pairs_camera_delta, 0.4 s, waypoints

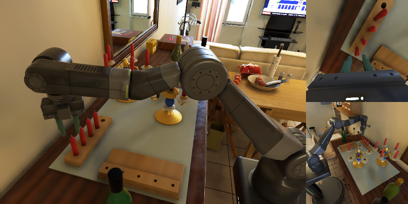R -266 91 616, -5 84 55, 93 -16 32, 32. Base. Camera 563, 4 -84 -54

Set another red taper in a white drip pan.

position x=-4 y=+53 z=+33 rotation rx=-0.4 ry=-0.3 rz=-0.4
